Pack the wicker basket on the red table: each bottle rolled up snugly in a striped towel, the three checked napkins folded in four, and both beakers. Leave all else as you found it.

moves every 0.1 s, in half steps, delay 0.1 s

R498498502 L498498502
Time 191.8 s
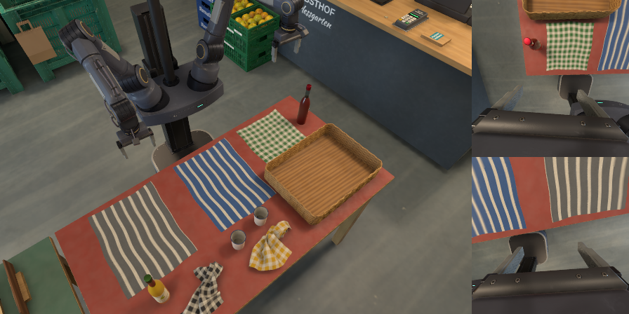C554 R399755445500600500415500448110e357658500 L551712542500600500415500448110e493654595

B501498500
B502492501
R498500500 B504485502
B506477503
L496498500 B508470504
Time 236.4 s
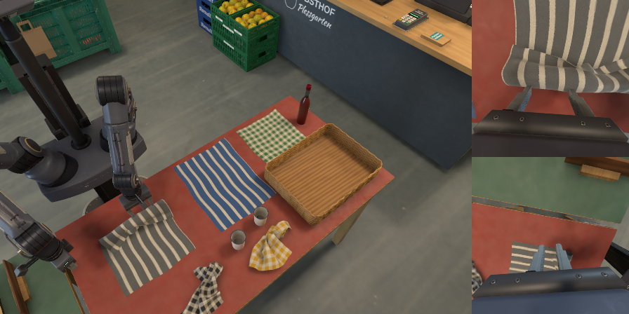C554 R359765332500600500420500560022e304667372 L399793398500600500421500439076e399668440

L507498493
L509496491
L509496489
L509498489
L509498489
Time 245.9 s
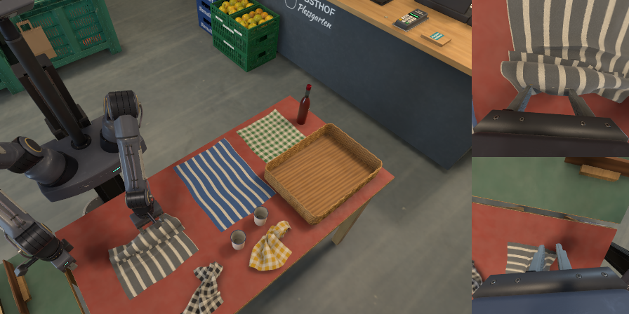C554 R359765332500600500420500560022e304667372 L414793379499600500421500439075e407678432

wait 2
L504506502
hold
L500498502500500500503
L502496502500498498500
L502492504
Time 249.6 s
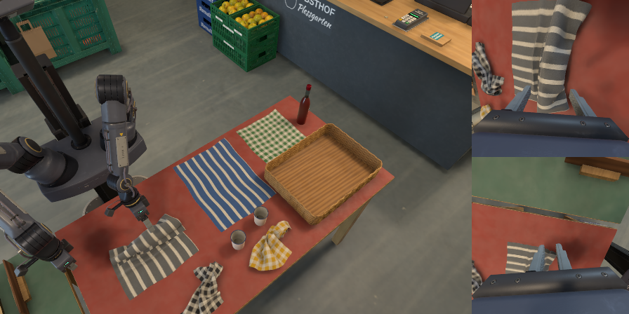C554 R359765332500600500420500560022e304667372 L411784377524593471442538572079e400667441

L500498502
hold
hold
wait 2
L500506498498500500488
L501512492496500500500
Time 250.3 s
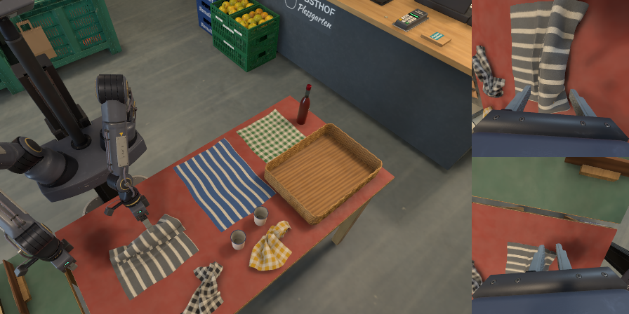C554 R359765332500600500420500560022e304667372 L411785376524593471443538573079e399668440

L500518486496500500500
L500524484496500498500
L502526486496500498500
L503524490
L505520492
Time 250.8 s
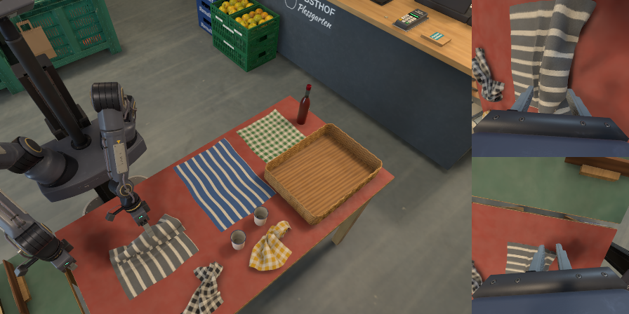C554 R359765332500600500420500560022e304667372 L411791372525591468444540572067e395672433

L507520493
L507520495
L507518495
L505520494
L505520494
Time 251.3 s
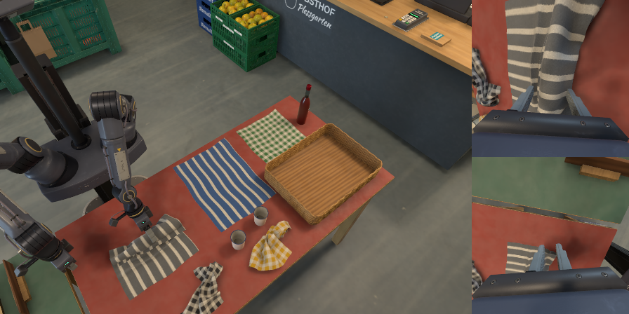C554 R359765332500600500420500560022e304667372 L413797370525591468444541572067e395676428

L504514496
L502508498
L502504502
hold
L500500502
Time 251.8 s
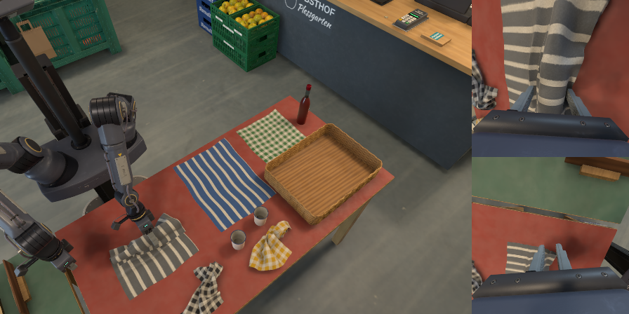C554 R359765332500600500420500560022e304667372 L414800369525591468443541572066e395678427

hold
L500500502498502500460
L500500502498500500460
L500500502500500500460
L500500502500500500460
L502498502500500500490
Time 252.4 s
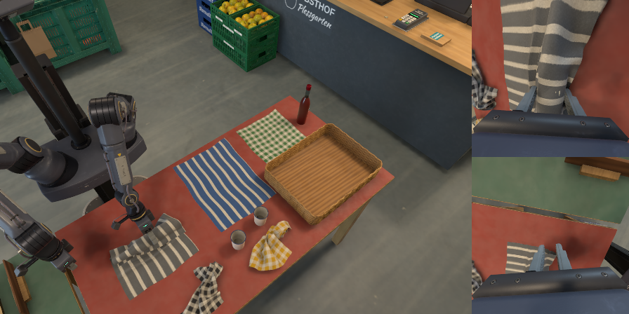C554 R359765332500600500420500560022e304667372 L414800369525591468444541572051e394678427

L502498502500500500490
L502500502500500500490
hold
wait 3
L500498502
L500494504
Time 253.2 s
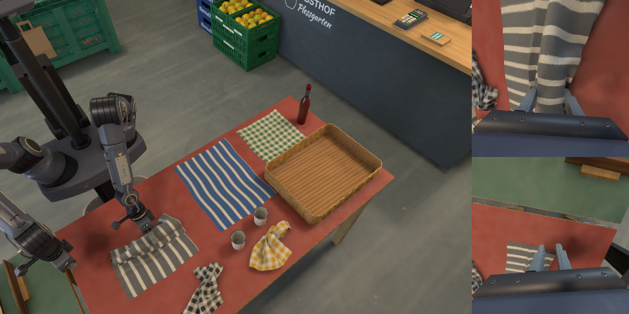C554 R359765332500600500420500560022e304667372 L414800369525591468444541572051e395678427

L497490508
L493486511502498500500
L488484515504498502500
L486486519504500504500
L483490522506500505500
